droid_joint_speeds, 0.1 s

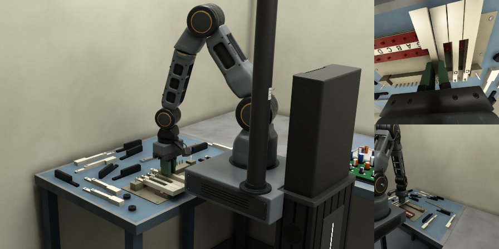R joints -22 27 139 -1 15 23, 330 108 62, -1 -1 -100, 0 100 -1, 11. Torso joints 589. Base. Camera -786 1279 735, 63 -71 -30, -75 -67 2

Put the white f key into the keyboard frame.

[-0.02, 0.04, 0.03, -0.01, -0.08, 0.03, 1.00, 0.000, 0.000, 0.000, 0.00]
